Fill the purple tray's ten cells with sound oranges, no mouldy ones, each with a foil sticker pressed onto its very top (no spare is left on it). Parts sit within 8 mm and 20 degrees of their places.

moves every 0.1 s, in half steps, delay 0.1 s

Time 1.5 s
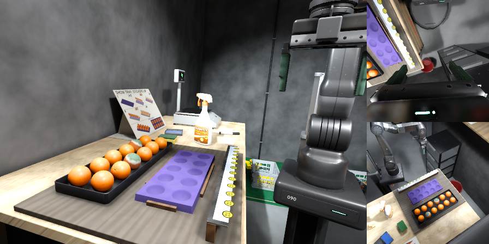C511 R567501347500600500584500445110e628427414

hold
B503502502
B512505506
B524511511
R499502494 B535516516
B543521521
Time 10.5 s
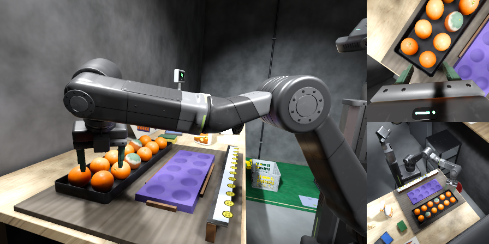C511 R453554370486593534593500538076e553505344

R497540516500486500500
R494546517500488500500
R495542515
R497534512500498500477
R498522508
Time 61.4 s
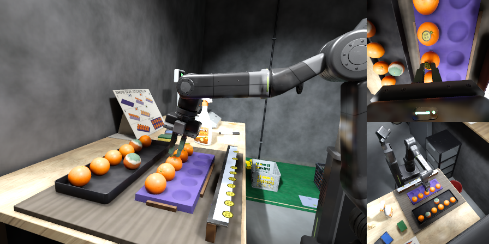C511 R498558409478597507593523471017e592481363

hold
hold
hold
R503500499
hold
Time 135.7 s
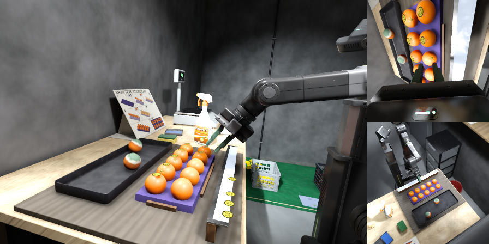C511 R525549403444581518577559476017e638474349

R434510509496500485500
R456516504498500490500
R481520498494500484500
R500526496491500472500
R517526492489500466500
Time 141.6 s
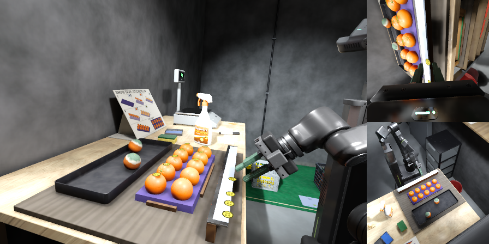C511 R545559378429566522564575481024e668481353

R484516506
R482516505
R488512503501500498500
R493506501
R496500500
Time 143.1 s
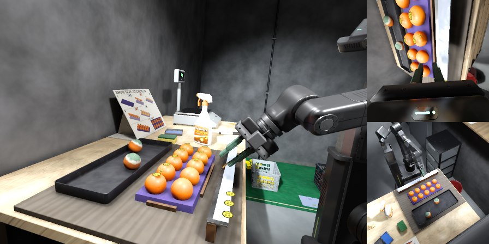C511 R534550381434572520569569479024e654477352

R410502518493500477500
R417506519494502480500
R434512514495502487500
R457516507498500490500
R482520501495500482500
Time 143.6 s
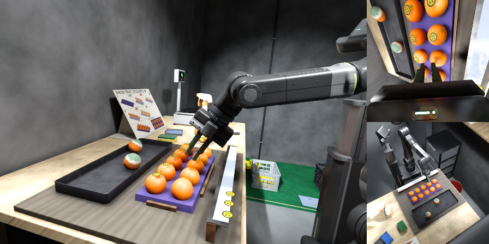C511 R509551387452586515582551474016e622474353

R500526496491500472500
R517526492489500466500
R529522489491500467500
R523512493494500480500
hold
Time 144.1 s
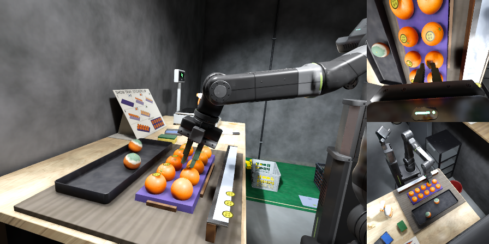C511 R509557386475596508592527471016e609476355

hold
hold
hold
hold
R503498499
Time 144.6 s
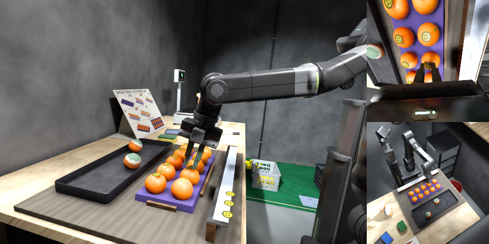C511 R510558386478597507593524471016e608476355

hold
hold
hold
R506502496498498490500
R511504496494498480500
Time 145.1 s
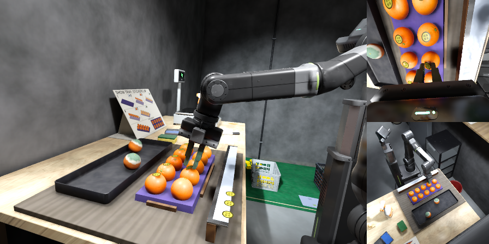C511 R510558386477597507593524471016e609476355

R508504497495500482500
R505506498497500488500
R505508498
R503510499
R503508499
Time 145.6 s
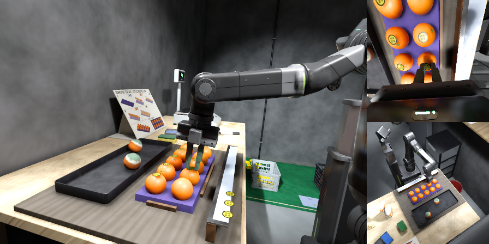C511 R512560385490599503595510471016e603477356

hold
R505506498
R508504497500500500508
hold
hold
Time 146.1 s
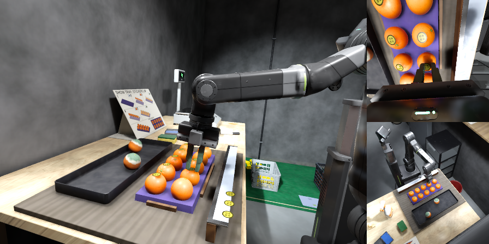C511 R512560385489599504595511471017e603477356

hold
hold
hold
R503496497
R503488497
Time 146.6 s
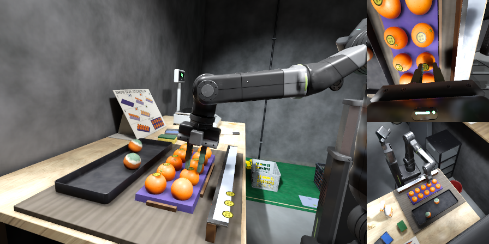C511 R512560385489599504595511471025e604477356

R503490497
R506498496
R506506496
R505510498
hold
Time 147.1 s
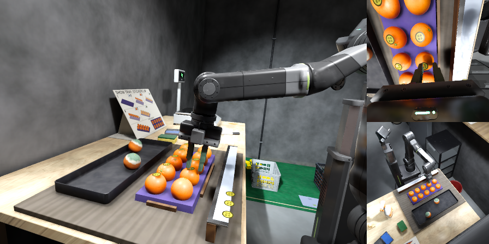C511 R513559385490599503595511471024e605477356

hold
hold
R503474497501500503500
R510450492503500508500
R529450471505500518500
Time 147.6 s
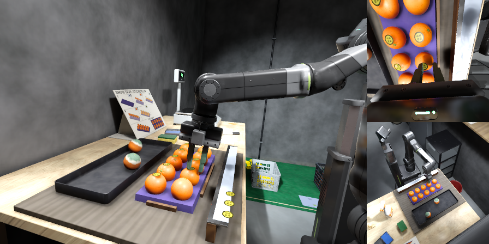C511 R514558384489599504595512471024e606477355

R545466455507500527500
R551480451511500534500
R548490454511500534500
R544496456509500533500
R544496456509500533500
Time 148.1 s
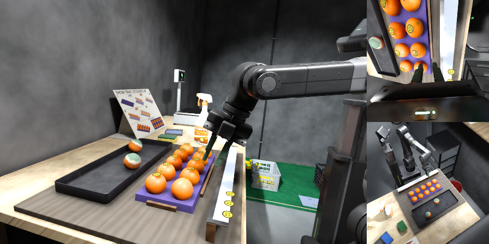C511 R524550374465593512589537473024e633474353

R546498457511500534500
R546502457511500534500
R544518456509500533500
R538534460507500532500
R521544472504500524500
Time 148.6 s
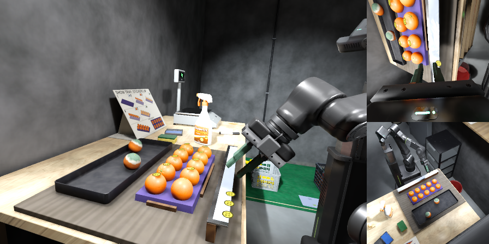C511 R536551363438576520573565478024e659479361

R506544487502498514500
R499530497
hold
R501500498500500500500
hold
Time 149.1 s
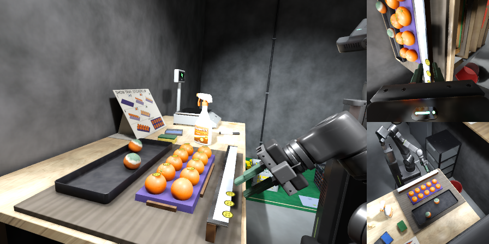C511 R539559359429567522564574480024e660479363

hold
hold
hold
R498500499
hold
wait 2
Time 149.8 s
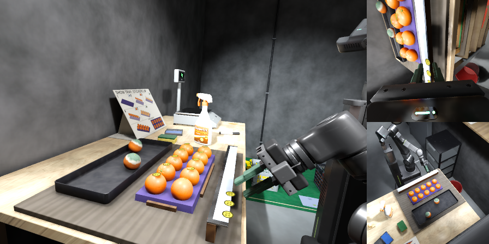C511 R539559359429567522564574481024e660479363

R490510502
R480518504
R480518504
R486512502500502500500
R492504503
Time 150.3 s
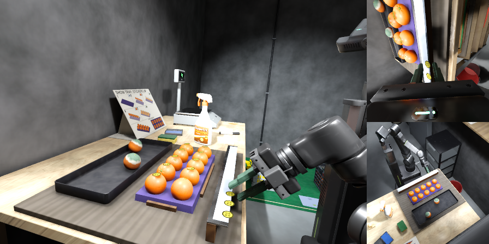C511 R536562360429567522564574480024e655477360

R496498500
R496496500
R493492501
R493488501
R493480501500500500497
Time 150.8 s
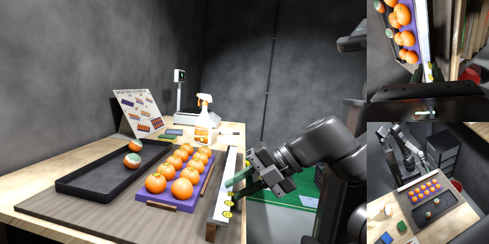C511 R534562360429567522564574480025e653477359

R490462502501500498500
R486448502500500496500
R463450509497500488500
R437462517494500480494
R418480522493500477500
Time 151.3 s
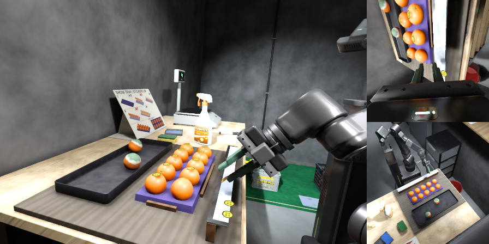C511 R527551362434572521569569479016e653477359

R413496522493500477500
R412504524495500478500
R417506523494500480500
R437510517496500485500
R459516512498500490500
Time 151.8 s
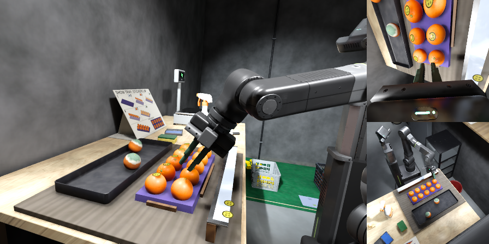C511 R504551369450585515582552475016e624474352

R483520503495502482500
R500526496491502472500
R517526492489500466500
R528522491490500469500
R523512493494500480500
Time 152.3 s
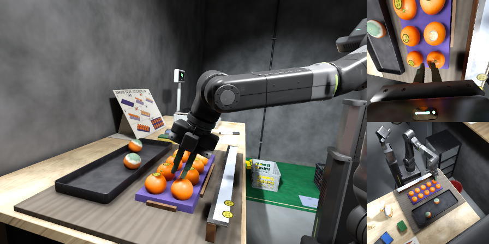C511 R503557369471595509591530472016e609476351

hold
hold
hold
hold
hold
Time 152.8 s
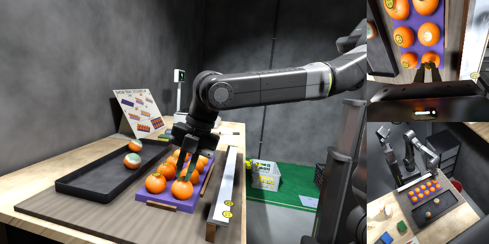C511 R505558368477597508593524471016e606476351

R503498499
hold
hold
hold
R506502496496500489500
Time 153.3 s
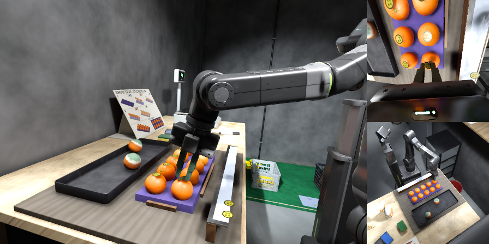C511 R505558368477597508593524471016e606476351

R511504496494498480500
R508504497495498482500
R505504498496500489500
R504508500
R503512499499500497500
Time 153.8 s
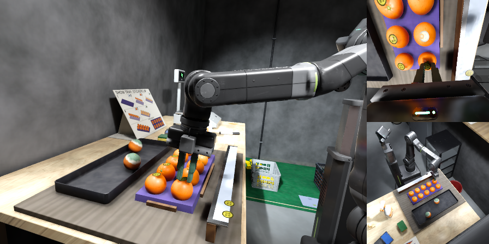C511 R506559368489599503595511471016e601478352

R503508499
hold
R505506498
R508506497500500500508
hold
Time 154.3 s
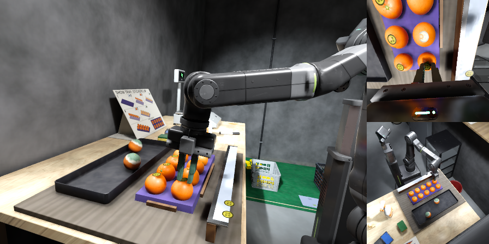C511 R506560368490599503595511471016e601478352

R505506498
hold
hold
hold
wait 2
R503496499
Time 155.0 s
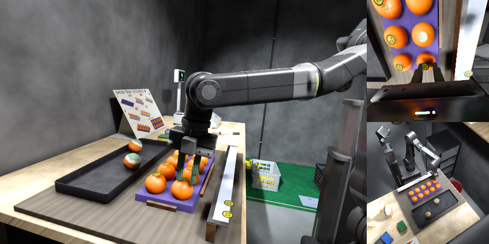C511 R507560367489599503595511471024e601478352

R503488497
R505490498
R508498497
R506506496
R503510497
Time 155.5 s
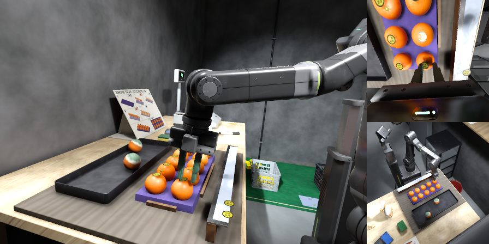C511 R508559367490599503595511471024e602477352

hold
hold
hold
R502480501502500501540
R504454500502500505540
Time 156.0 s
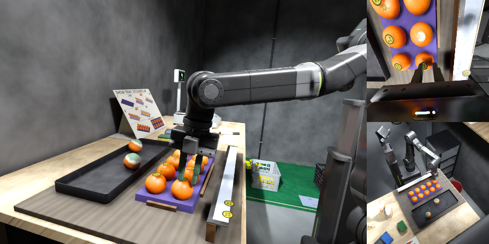C511 R508559367490599503595511471024e602477352

R517434501505500513540
R530426503507500523540
R541430501507500527540
R549440503509500528535
R555446505509500528500
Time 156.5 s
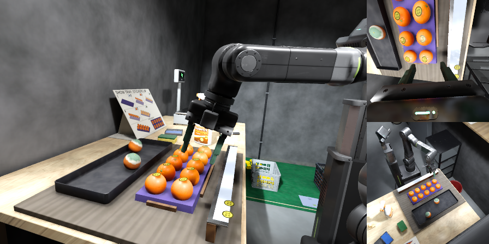C511 R515542367472596509591529472064e619474352

R557448506508500526500
R547458504506500520500
R534470502503500512500
R517486501
R504496500
